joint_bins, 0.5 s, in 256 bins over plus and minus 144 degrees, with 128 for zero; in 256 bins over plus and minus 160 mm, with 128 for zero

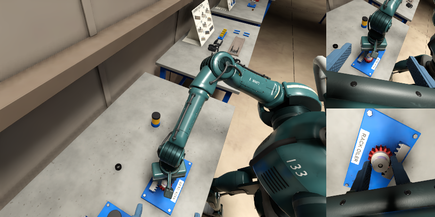R joints 114 -5 -125 88 121 -57 143, 412 64 75, -1 2 -100, 92 39 0, 39. L joints 46 60 -11 106 -51 89 -35, 397 224 326, 3 -90 -44, -99 -8 9, 110. Torso joints 394. Base. Camera 419 303 736, 10 -67 -74, -97 -23 7

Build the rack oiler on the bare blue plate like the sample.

124 131 133 128 121 123 88 90 128 128 128 128 128 128 128 255 128 128 128 128
